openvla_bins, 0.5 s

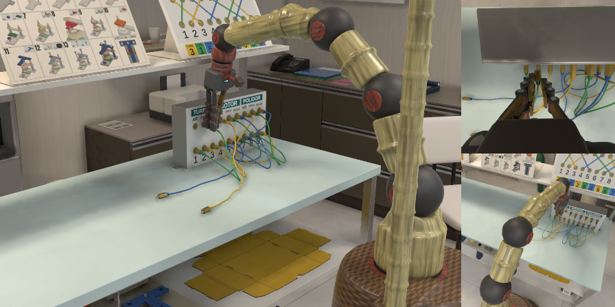R -55 -96 1944, -15 90 42, 67 -22 71, 13. Base. Camera 1467, 0 -95 -30

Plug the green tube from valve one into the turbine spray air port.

122 121 131 128 130 128 0 128 128 128
